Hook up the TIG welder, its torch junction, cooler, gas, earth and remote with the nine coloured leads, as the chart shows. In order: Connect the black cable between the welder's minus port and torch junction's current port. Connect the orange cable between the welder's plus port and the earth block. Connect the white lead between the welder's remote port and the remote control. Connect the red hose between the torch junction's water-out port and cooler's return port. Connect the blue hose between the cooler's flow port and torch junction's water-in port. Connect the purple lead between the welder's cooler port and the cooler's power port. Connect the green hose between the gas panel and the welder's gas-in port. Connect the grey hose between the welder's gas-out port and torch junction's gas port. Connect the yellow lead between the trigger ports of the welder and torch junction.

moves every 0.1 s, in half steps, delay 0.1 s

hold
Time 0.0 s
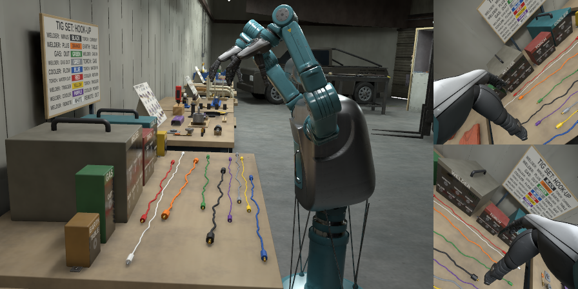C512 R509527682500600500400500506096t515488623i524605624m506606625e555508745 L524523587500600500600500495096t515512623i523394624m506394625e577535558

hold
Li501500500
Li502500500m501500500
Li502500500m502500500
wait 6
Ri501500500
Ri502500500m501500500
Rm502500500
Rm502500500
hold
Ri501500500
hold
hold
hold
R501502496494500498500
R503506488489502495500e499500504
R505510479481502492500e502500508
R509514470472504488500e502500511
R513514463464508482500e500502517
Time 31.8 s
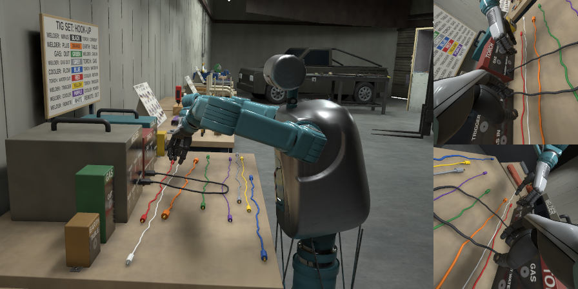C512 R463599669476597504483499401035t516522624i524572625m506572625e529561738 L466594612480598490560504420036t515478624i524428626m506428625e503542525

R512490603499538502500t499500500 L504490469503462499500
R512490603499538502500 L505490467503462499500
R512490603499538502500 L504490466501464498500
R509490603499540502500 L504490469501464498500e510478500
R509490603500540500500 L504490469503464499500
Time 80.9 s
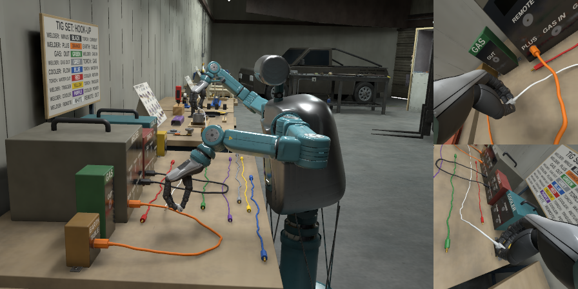C512 R475570795494600504429499430008t515533624i525557625m507557625e549563806 L473608543500600491595503532009t515467624i523443625m507443625e567567537

R502516489500494500500 L502400550499512497500
R501516488500494500500 L502400550499514497500
R500514490500492500500t503519494m499491496 L500404549497518498500
R501508491500490500500 L502412547497526498500
R501500491500486500500 L502430540498534496500
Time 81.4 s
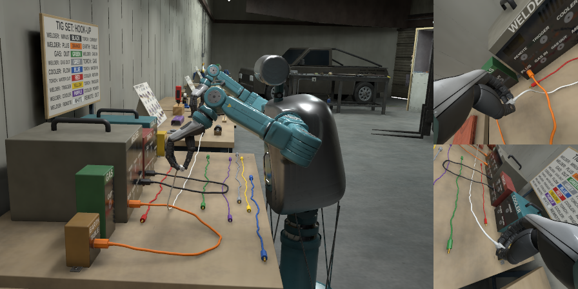C512 R475574792494600504433499426008t516533624i525557625m507557625e551564807 L474582556500599489598502518009t515467624i523443625m507443625e559564537

R503492492500484500500 L501454527496536495500
R502488494500484500500 L501474520496538495500
R502488497500486500500 L500484517495538497500
R504488498500486500500 L500486514497538498500
R504486498500484500500 L500488514498538496500
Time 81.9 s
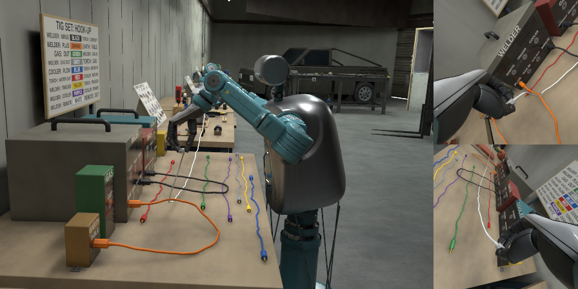C512 R476572791494600503444499417008t516533624i525557625m507557625e548564806 L474572563499599485599498484009t515467624i523443625m507443625e553562538

R502486497501484498500 L500488514496538495500e491492503
R502488497501484498500 L500486514495538497500e489490505
R503488499500484500500 L503486514495538497500e487490505
R501488498500484500500 L503488514496538495500e485492504
R502486497500486500500e488494497 L500486514496538495500e482490505
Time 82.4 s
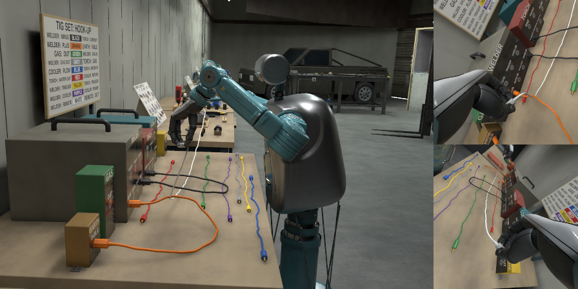C512 R477569790493600502456499410008t517533624i525557625m507557625e543562804 L474569566497598482587494451009t515467624i523443625m507443625e550560539

R503486495501486498500e478494492 L501486513497538498500
R502486497501484498500 L503484514497538498500
R501486498500484500500 L501486516496538495500
R504486498500484500500 L503486514496536495500
R504486498500486500500 L503486514495536497500
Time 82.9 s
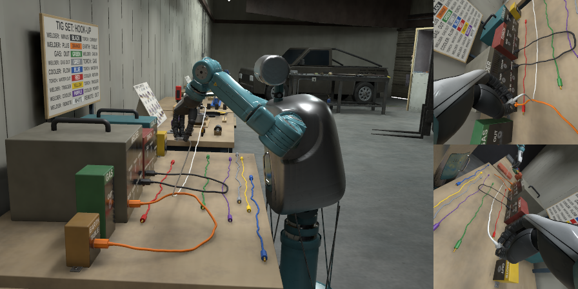C512 R477565789493600502469500405008t517533624i525557626m507556625e538561802 L474565570493598480564489424009t515467624i523443625m507443625e545557540

R499492497501486498500e490484493 L498488513495538497500
R497500498501484498500e492482494 L494494515496538495500
R484520499500484500500t501520492m499493496 L484504516496536495500i499510497m498510495
R465550498500486500500 L467520516495536497500
R451576500500488500500e475516490 L453532516495532497500
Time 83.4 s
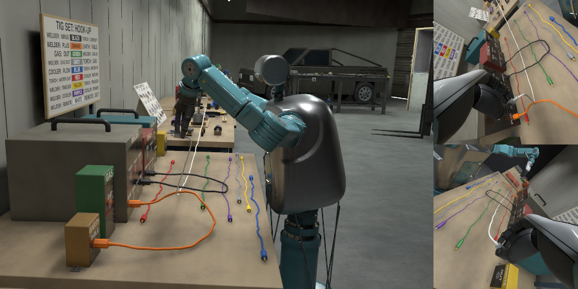C512 R475567788494600501483500401008t517533624i525557626m507557625e535558800 L472564574489597479534484408009t515467624i524443626m506443625e537555543

R447588500500490500500e476520489 L447542514497524498500
R444594500500492500500 L445544513498520499500
R444596500502492501500 L443546512498518499500
R446592501502494501500 L444544510497516498500
R450584499500494500500 L450540509497516498500
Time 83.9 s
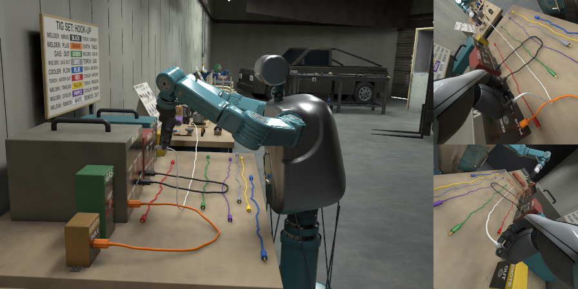C512 R461591788494600501492500400008t516534624i525557626m507557625e527564796 L457576577487597479514481403009t515467624i525443626m506443625e525555549

R460568499500494500500 L463532508498514499500e471498521
R471546500 L474522506499508502500
R484524501502498501500 L486510503499504502500
L494504501
R500502500
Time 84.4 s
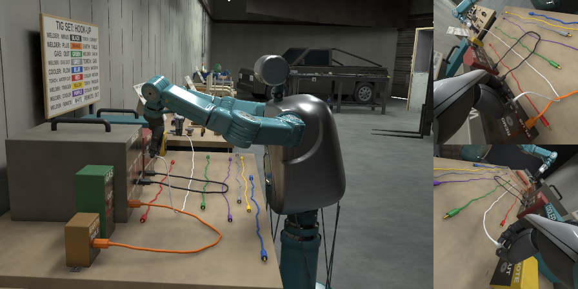C512 R453604788494600500495500400008t516534624i525557626m507557625e517568789 L450582579486597479505479402009t515467624i525443626m506443625e518556554

hold
hold
hold
L495514497
L489530495
L484548491
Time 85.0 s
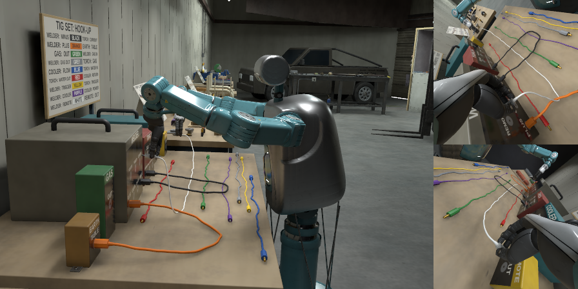C512 R453604788494600500495500400008t516534624i525557626m507557625e517568789 L449583579486597479505479402009t515467624i525443626m506443625e518556554

L480558491
L478558490500498500500
L477550491
L479530495
L480512498
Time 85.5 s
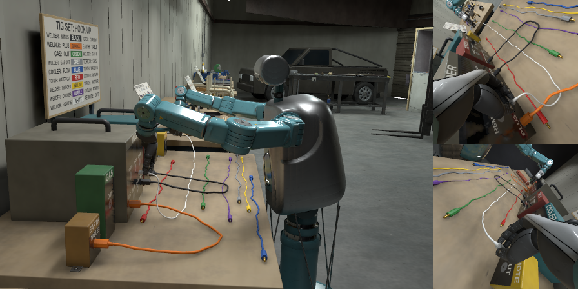C512 R453604788494600501495500400008t516534624i525557626m507557625e517568789 L444597576486597479506479402009t515467624i525443626m506443625e516561555

L483502500
Rt501519493m499492497 L487500501
L491498499
hold
hold
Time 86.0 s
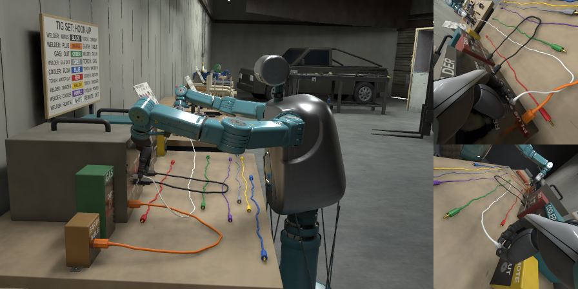C512 R453604788494600501495500400008t515534624i525557626m506558625e517568789 L440598576486597479506479402009t515467624i525443626m506443625e512562558

hold
L493498500
L490498500t501480493i497510495
hold
hold
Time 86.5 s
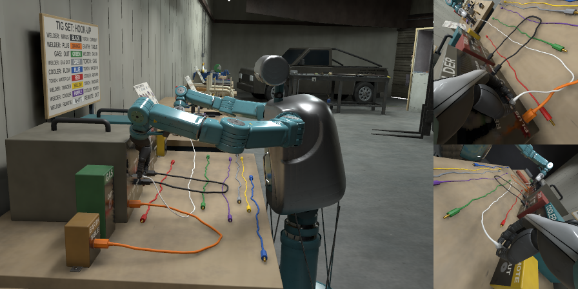C512 R453604788494600501495500400008t515534624i525557626m506558625e517568789 L440598576487597479505479402009t515467624i524443625m506443625e512561559

hold
L491500499
hold
L491500499
hold
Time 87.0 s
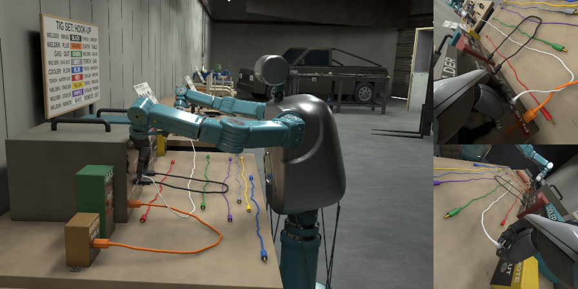C512 R453604788494600500495500400008t515534624i525557626m506558625e517568789 L439598576487597479505479402009t515467624i524443625m506443625e511561559

Lt499481493
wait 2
Lt499490497i499505498m500505498
L494500498t500501500i500501500m500501500
L496500499i500499500m500499500
L500500500t499501500i500498500m500499500
L503500499502504501500t499501500i500498500m500498500
L506500499502510501500t500502500i500497500m500497500
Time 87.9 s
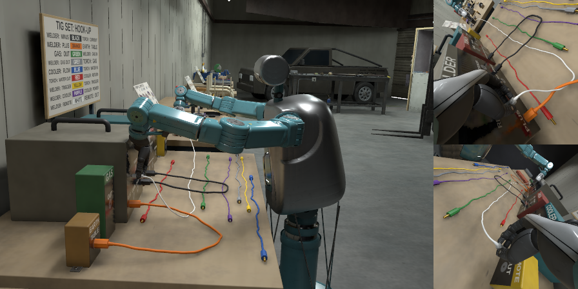C512 R453604788494600501495500400008t515534624i525557626m506558625e517568789 L439598576486597479505479402013t516469625i524441625m506441626e511561559

L507500497500512500500t500504500i500495500m500494500
L507502497500514500500t500502500
L507502497500516500500
L504502498499514502500
L504502498499512502500
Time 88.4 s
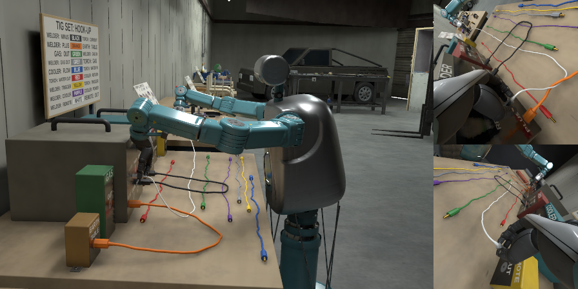C512 R453604788494600501495500400008t515534624i525557626m506558625e517568789 L440599575483597481493480402021t515472625i524436625m506435626e512562559

Rt503518494i497488496m499491496 L504502498500510500500
hold
L500500500500502500500
hold
hold
Lt500493499i499505500m500506499
